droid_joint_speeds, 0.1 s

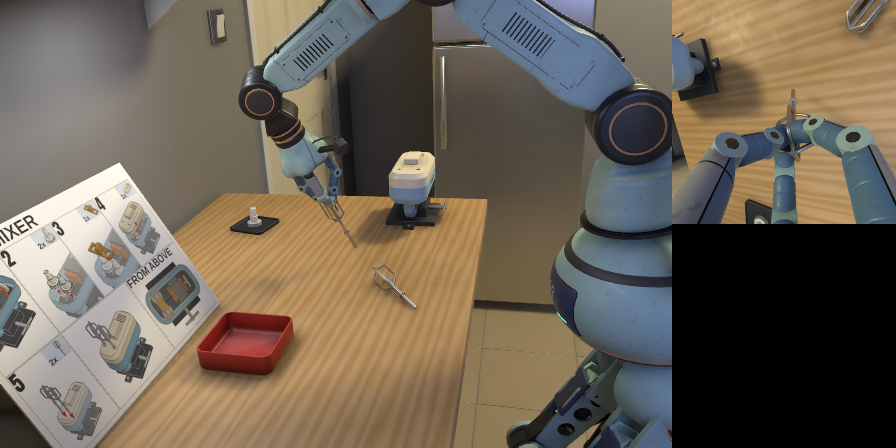R joints 7 37 82 -18 76 -33, 464 -133 137, -39 -27 -88, 73 49 -47, 0, tips 0 1 144, 8 4 142, -7 5 142. Torso joints 272. Base. Camera 328 1018 550, 10 -92 -37, -99 -8 -7

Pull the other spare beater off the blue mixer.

[0.09, 0.02, 0.19, -0.01, -0.23, -0.13, 0.96, 0.000, -0.072, 0.002, 0.000, 0.000, 0.000, -0.011, 0.010, 0.010, 0.000, 0.000, 0.000, 0.00]
